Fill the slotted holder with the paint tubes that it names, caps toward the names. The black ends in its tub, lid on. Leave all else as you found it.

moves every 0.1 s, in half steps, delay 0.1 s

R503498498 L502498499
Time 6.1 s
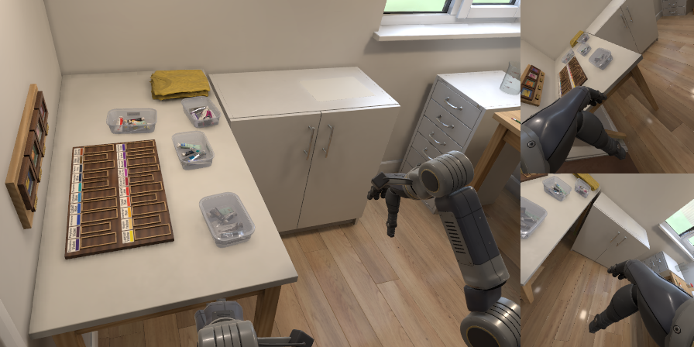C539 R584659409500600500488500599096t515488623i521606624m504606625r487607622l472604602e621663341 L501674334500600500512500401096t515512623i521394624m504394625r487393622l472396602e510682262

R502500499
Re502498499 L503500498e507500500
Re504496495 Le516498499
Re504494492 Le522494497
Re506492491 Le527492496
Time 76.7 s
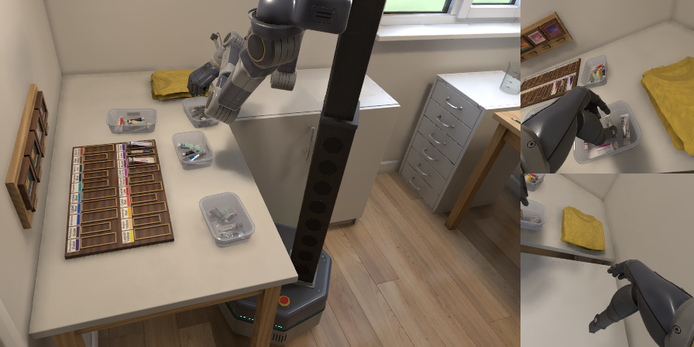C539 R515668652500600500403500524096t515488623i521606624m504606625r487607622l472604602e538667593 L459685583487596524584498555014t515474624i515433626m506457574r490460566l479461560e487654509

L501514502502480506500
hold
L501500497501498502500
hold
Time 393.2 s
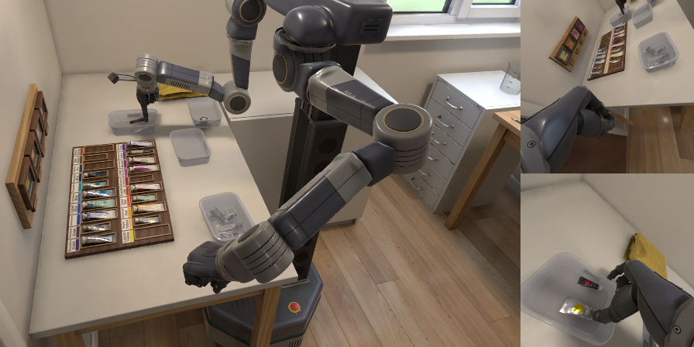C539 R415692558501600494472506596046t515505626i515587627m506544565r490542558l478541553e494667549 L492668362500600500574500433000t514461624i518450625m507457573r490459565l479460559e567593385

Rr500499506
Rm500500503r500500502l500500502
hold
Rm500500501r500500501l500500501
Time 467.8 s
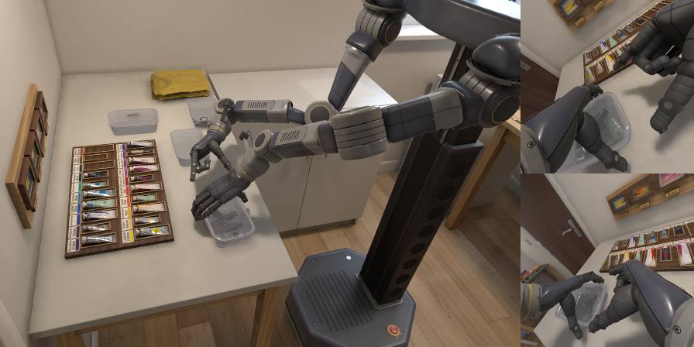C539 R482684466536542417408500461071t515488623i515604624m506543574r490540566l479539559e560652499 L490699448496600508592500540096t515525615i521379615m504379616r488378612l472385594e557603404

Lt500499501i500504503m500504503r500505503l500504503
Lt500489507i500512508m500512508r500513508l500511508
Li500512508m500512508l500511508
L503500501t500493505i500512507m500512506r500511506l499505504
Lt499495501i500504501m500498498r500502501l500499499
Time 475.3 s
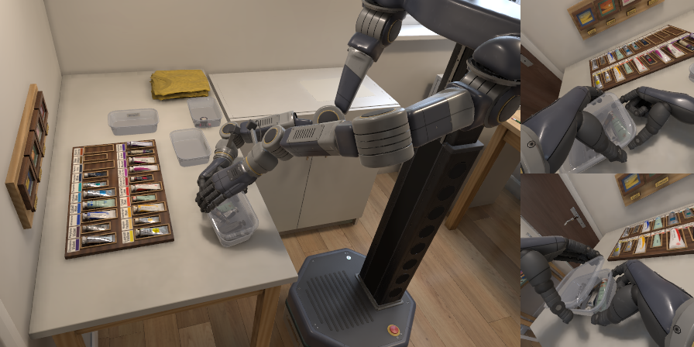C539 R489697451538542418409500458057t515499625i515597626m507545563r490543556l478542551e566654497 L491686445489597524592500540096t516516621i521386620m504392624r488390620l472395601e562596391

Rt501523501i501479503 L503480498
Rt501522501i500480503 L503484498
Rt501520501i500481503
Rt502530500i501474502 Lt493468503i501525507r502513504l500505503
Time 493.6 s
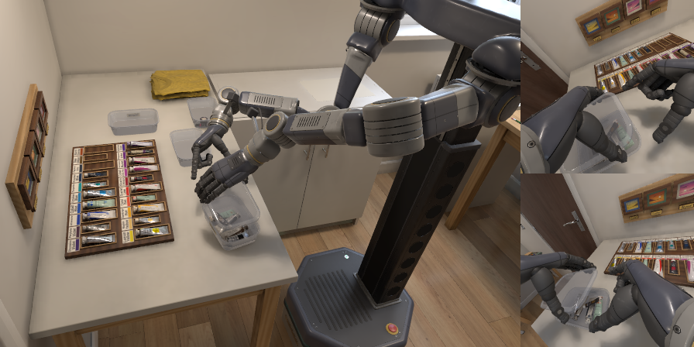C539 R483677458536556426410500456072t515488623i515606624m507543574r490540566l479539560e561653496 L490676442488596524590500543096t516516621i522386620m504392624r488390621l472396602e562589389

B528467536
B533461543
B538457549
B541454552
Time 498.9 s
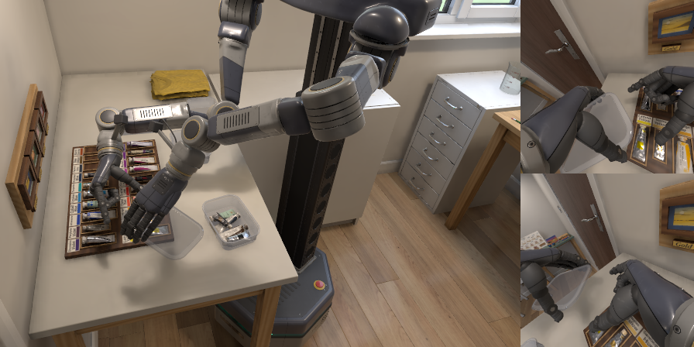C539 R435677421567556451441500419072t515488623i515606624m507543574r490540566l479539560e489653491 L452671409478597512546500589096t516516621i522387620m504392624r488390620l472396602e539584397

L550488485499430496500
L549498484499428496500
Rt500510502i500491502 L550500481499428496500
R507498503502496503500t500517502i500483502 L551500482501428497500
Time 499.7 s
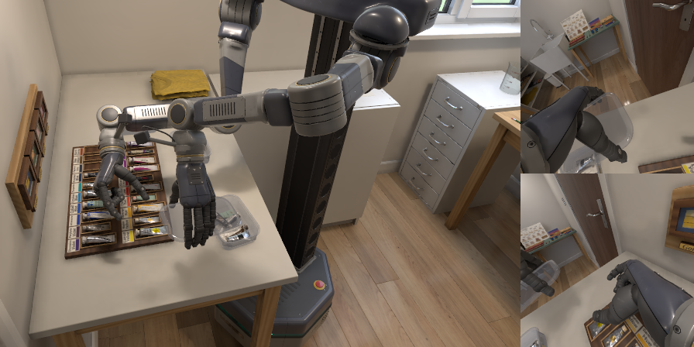C539 R440677423565566464451500413044t515507625i515587625m507543574r490540566l479539560e490654492 L474668400483598489445499583096t516516621i522387620m504392624r488390620l472396602e533589400

R579494521521452546500t500512500i500488500 L550498478502428496500
R585494522516448549500t500510500i500488500e512508511 L551500480502428496500e500506500
R585494522512448550500t500509500i500488500 L550500481503430498500e503488501
R586498524508450550500t500509500i500494500 L549498479504430499500e507490496
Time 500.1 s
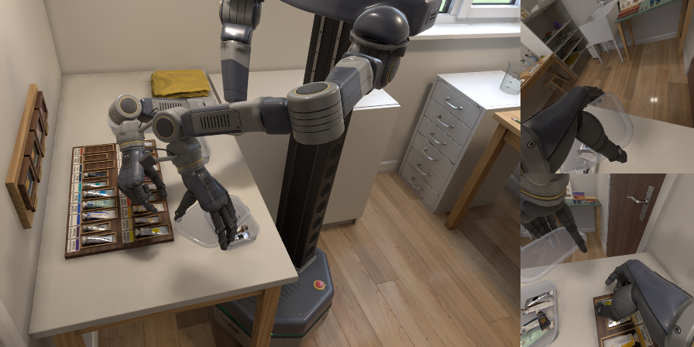C539 R455677428549587493482502402024t515520625i515573626m507543574r490540566l479539560e494657496 L484668395491598485412500548096t516516621i522387620m504392624r488390620l472396602e533591400

R586504527503450551500t500504500i500495500 L549498479504430499500e512496492
R587516528499448552500t500500499 L549498479504430499500e519496489
R585532529493448551500t501505498i501492498r500500499l500500499 L549498479504430499500i500530507r501513503l501503502e524504486
R580540528490452546500t500502500i500499500r500501500l501500500 L549498479503430501500e535512481
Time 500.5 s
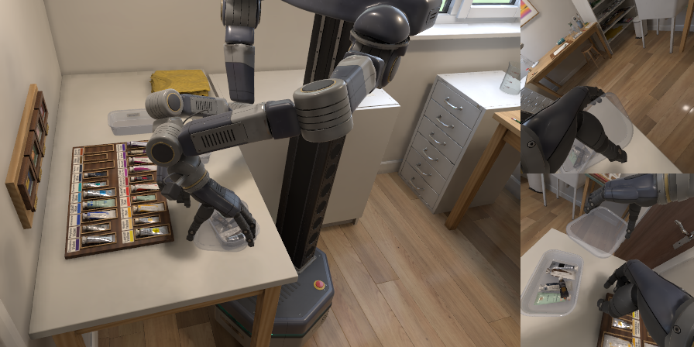C539 R474680434505600507523506403013t515526624i515565626m507543574r490540566l479539560e501664514 L496668390501599486401499490096t516516621i522387620m504392624r488390620l472396602e538589397

R568540526488460539500 L550498478503430501500
R547528519491474526500l500500501 L550500478504430502500l500505503
R525514512493486512500 L551500480504430502500
R508504504498494504500 L550498478504430502500
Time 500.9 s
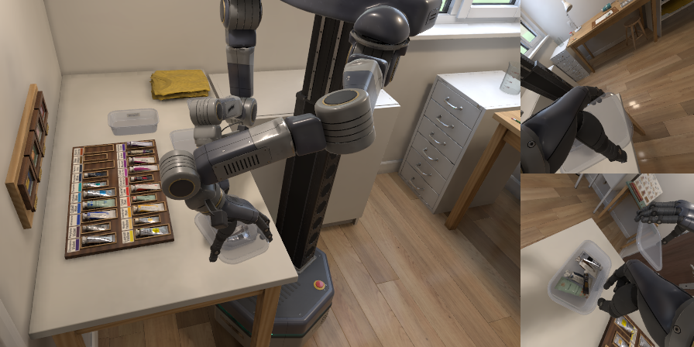C539 R486687438479598498546508411011t515528625i515564626m507543574r490541566l479539560e500667529 L507668385507599491420500440096t516516621i522387620m504392624r488390620l473396602e550592392

R501502502r500499500 L550498478502430503500l500506503
L551500480502430503500
L550500481502430503500
L551498480502430503500l500504502
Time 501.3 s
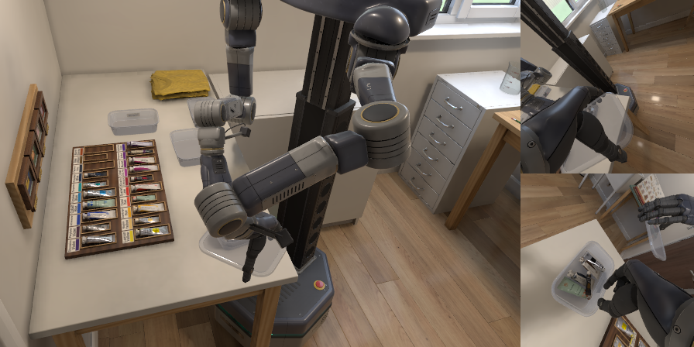C539 R486688438478597497547508412011t515528625i515564626m507543574r490540566l479539560e500667529 L518668380508600497463500407096t516517621i522387620m504392624r488390620l472397603e567594389

L551498480499430503500
L551498480499430503500
L550498481499430503500
L551498482498430504500
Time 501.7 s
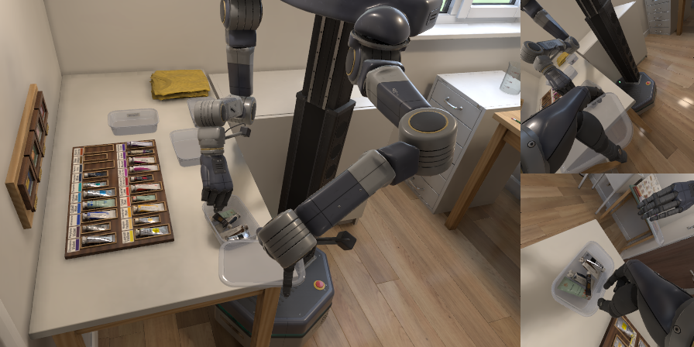C539 R486688438478597497547508412011t515528625i515564626m507543574r490540566l479539560e500667529 L529668375506600501516500401096t516517621i522387620m504392624r488390620l472396602e588595390

L551498482498430504500
L551498482498430504500
L550498481498430504500
L550498481498430504500
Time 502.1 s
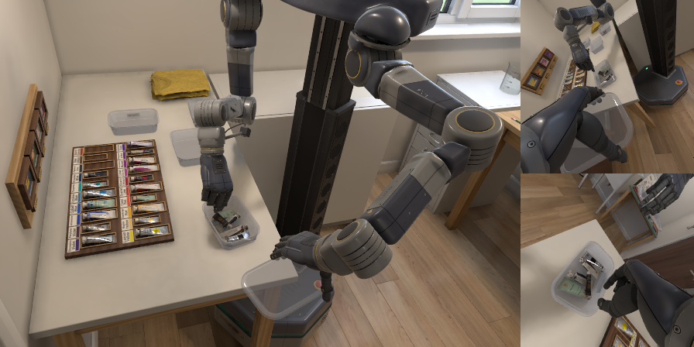C539 R486688438478597497547508412011t515528625i515564626m507543574r490540566l479539560e500667529 L540668370503600502564500424096t516517621i522387620m504392624r488390620l472396602e609596398

L550498481497430502500
L546498483497436502500i500531507l500503502
L540498488498444501500
L526498492498462501500
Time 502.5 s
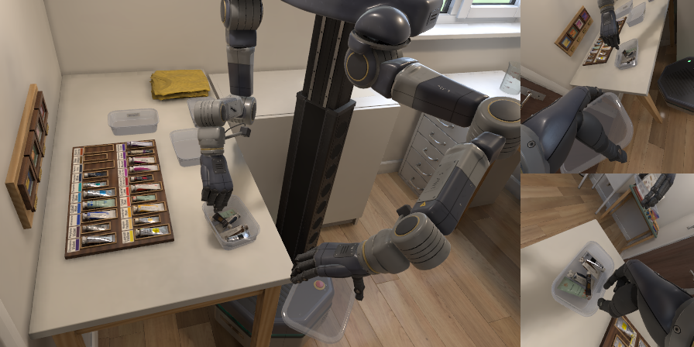C539 R486688439478597497547508412011t515528625i515564626m507543574r490540566l479539560e500667529 L551668366500600501594501465096t516517621i522387620m504392624r488390620l472396602e624594408

L515498497497480499500l500506503
hold
hold
Ll500503502
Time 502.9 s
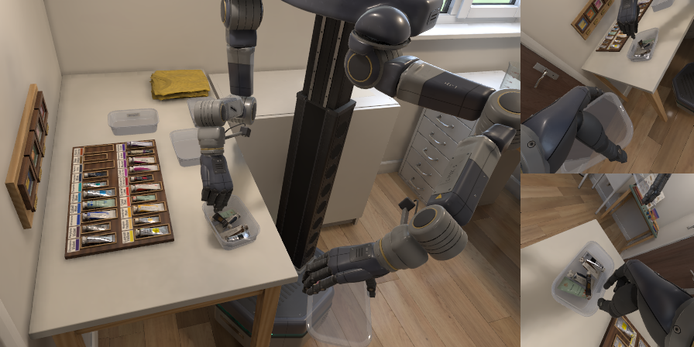C539 R486688438478597497547508412011t515528625i515564626m507543574r490540566l479539560e500667529 L554668365500600500598500478096t516517621i522387620m504392624r488390620l472397603e626593411

hold
hold
Ll500505503
L498498504
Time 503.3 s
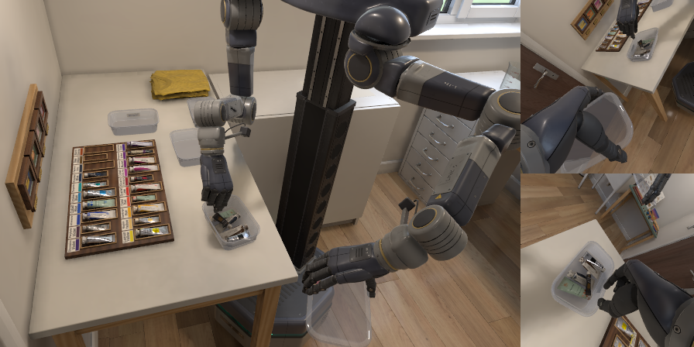C539 R486688438478597497547508412011t515528625i515564626m507543574r490540566l479539560e500667529 L554668365500600500598500478096t516517621i522387620m504392624r488390620l472396603e626593411

R498500504
L498498504l500503502
hold
hold
R498500508500502500500i500501500
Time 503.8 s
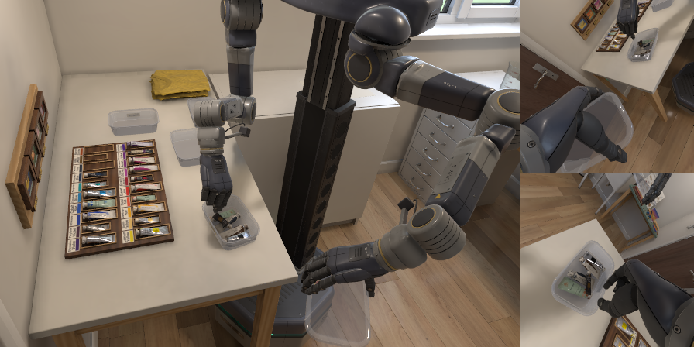C539 R486688439478597497547508412011t515528625i515564626m507543574r490540566l479539560e500667529 L553668365500600500598500478096t516517621i522387620m504392624r488390620l473397603e626593410

R496506515
R496518512
R497530507
R499540503
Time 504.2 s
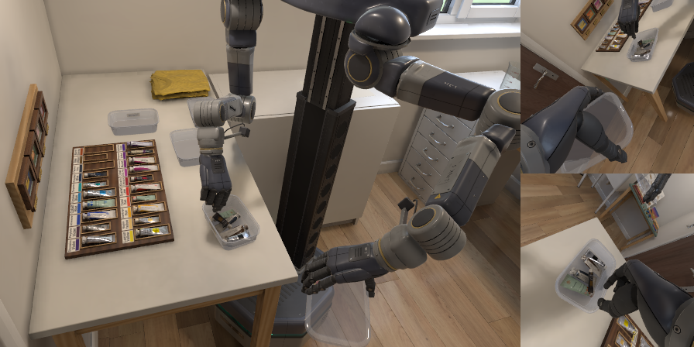C539 R485690440478597497546508412011t515528625i515565626m507544574r490540566l479539560e499667532 L553668365500600500598500478096t516517621i522387620m504392624r488390620l473397603e626593410

R501546502498502501500
R499542503
R499534503
R499522503499500498500 Li501532507l500502501
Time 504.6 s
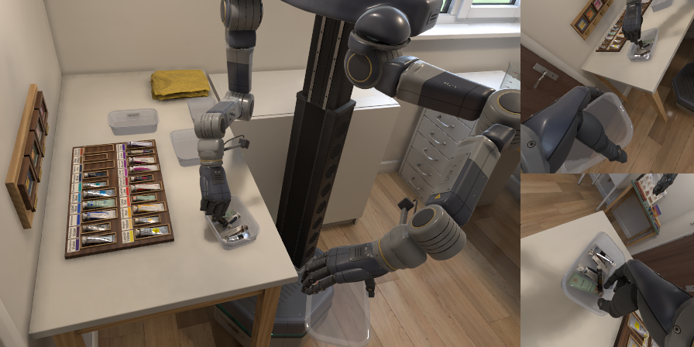C539 R485700440477597497545508411011t515528625i515565626m507544574r490540566l479539560e498667536 L553668365500600500598500478096t516517621i522387620m504392624r488390620l473397603e626593410

R501510502
hold
Ri500502500
Rt500505500i500496500
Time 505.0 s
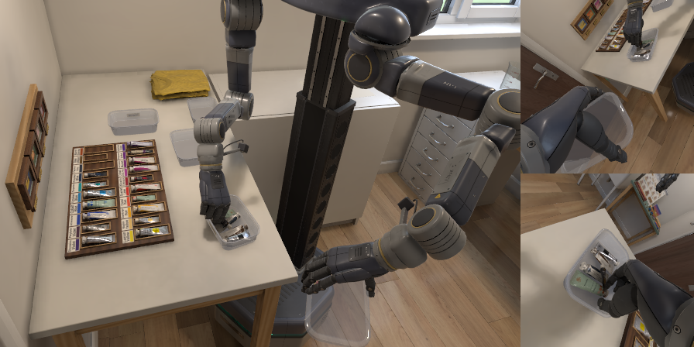C539 R485702440478598497545507411010t515528625i515564625m507544574r490540566l479539560e498667537 L553668365500600500598500478096t516517621i522387620m505392624r488390620l473397603e626593410

Rt500506500
Rt500506500i500496500
R499502506t500505500i501494500
Rt500502499i500498499
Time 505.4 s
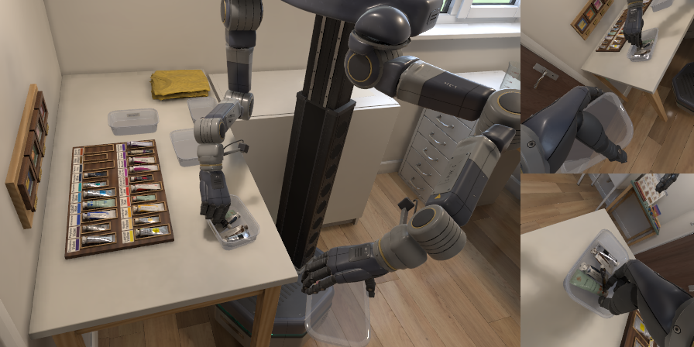C539 R485702440478598496546507411004t515533625i515561626m507544574r490540566l479539560e498667537 L553668365500600500598500478096t516517621i522387620m505392624r488390620l473397603e626593410

Rt500508497i501492497m500500499r500501499l500500499
Rt501514495i502486495m500500497r500500497l501500497
Rt502517494i503483494
Rm500500497r500500497l501500497
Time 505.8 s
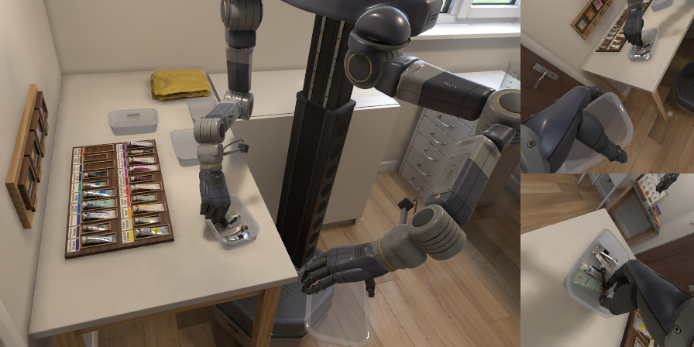C539 R485702440478598497546507411001t515535624i516559625m507544572r490540564l479539558e498667537 L553668365500600500598500478096t516517621i522387620m505392624r488390620l473397603e626593410

Rm500500497r500500497l501500497
Rm500500497r500500497
Rm500500497r500500497l500500498
Rm500500497r500500497l500500498
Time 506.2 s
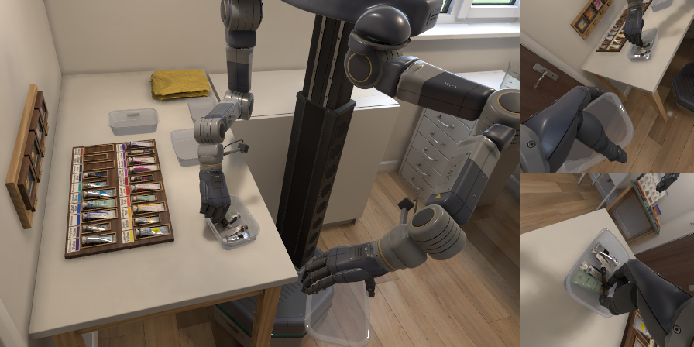C539 R485702440478598497545507411001t515535624i516559625m507544568r490540560l479539555e498667537 L553668365500600500598500478096t516517621i522387620m505392624r488390620l473397603e626593410

R499500503
R499490503m500500497r500501498l500501498
R499474503 Li500532507l499501501
R501446502t501511497i501490497m500500497r499501498
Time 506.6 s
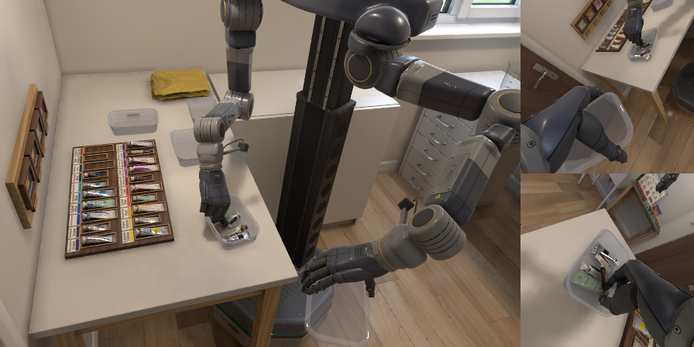C539 R485699440478598497546507411001t515535624i516559625m507544565r491540558l479540552e498668536 L553668365500600500598500478096t516517621i522387620m505392624r488390620l473396603e626593410

R499426503t501507498i501494498m500501498r499501499l500501499
R493424507 Ll499504502
R480434513t501507498r500502499
R455458530500504500500 Ll499503501
